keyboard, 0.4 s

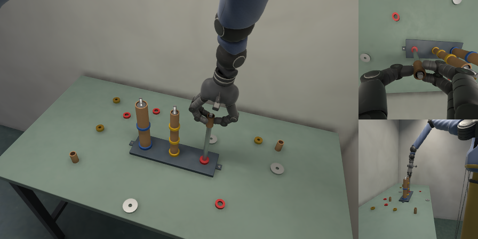R 116 620 613, -9 99 7, -95 -11 30, 14, tips 0 -20 158, 15 17 160, -15 17 160. Base. Camera 859, 2 71 71, 100 -2 0

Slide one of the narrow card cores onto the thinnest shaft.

> a1 f41 x14
